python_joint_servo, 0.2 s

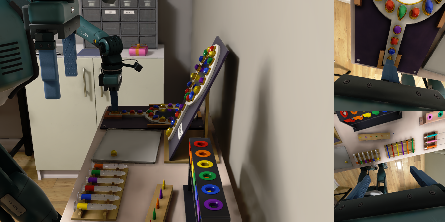R joints 136 71 -99 123 -58 110 -123, 299 -296 1121, 0 0 -100, 0 -100 0, 110. L joints 86 89 -106 132 -105 75 45, 294 347 840, 2 1 -100, 0 -100 -1, 0. Torso joints 359. Base. Camera 458 -885 1290, 1 94 -35, 100 -1 1
right.servo_j([2.378, 1.247, -1.735, 2.155, -1.008, 1.921, -2.154])
right.gripper.move(0.110)
left.servo_j([1.494, 1.555, -1.844, 2.309, -1.826, 1.306, 0.785])
left.gripper.move(0.000)
torso.move(0.359)
base.move(0.000, 0.000, 0.000)

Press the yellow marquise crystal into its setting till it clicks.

right.servo_j([2.378, 1.233, -1.734, 2.145, -1.004, 1.921, -2.150])
left.servo_j([1.466, 1.546, -1.872, 2.285, -1.846, 1.269, 0.780])
torso.move(0.357)
